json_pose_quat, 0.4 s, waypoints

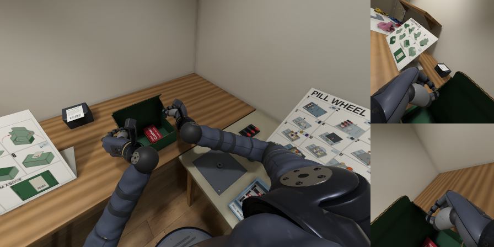R 580 -184 163, 80 48 -37, 51 -86 0, 0, tips 18 38 124, 18 51 125, 6 45 63, -10 43 56, -22 42 51. L 549 26 162, 90 -22 -37, -24 -97 0, 0, tips 18 -38 124, 19 -52 125, 6 -45 62, -10 -42 56, -22 -41 51. Base. Head -28 45. Camera 120 -38 552, 62 -33 -71, -47 -88 0
{"right": {"position": [0.580, -0.184, 0.163], "rotation": [0.149, -0.798, -0.220, -0.542], "gripper": 0.000, "thumb": [0.018, 0.038, 0.124], "index": [0.018, 0.051, 0.125], "middle": [0.006, 0.045, 0.063], "ring": [-0.010, 0.043, 0.056], "little": [-0.022, 0.042, 0.051]}, "left": {"position": [0.549, 0.026, 0.162], "rotation": [0.068, 0.820, -0.099, 0.559], "gripper": 0.000, "thumb": [0.018, -0.038, 0.124], "index": [0.019, -0.052, 0.125], "middle": [0.006, -0.045, 0.062], "ring": [-0.010, -0.042, 0.056], "little": [-0.022, -0.041, 0.051]}, "base": [0.000, 0.000, 0.000], "head": [-0.488, 0.787]}

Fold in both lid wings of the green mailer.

{"right": {"position": [0.560, -0.181, 0.134], "rotation": [0.149, -0.801, -0.219, -0.537], "thumb": [0.019, 0.059, 0.115], "index": [0.020, 0.034, 0.117], "little": [-0.022, 0.042, 0.050]}, "left": {"position": [0.529, 0.018, 0.133], "rotation": [0.068, 0.823, -0.097, 0.556], "thumb": [0.018, -0.058, 0.116], "index": [0.020, -0.033, 0.117], "ring": [-0.011, -0.043, 0.055], "little": [-0.022, -0.042, 0.051]}}
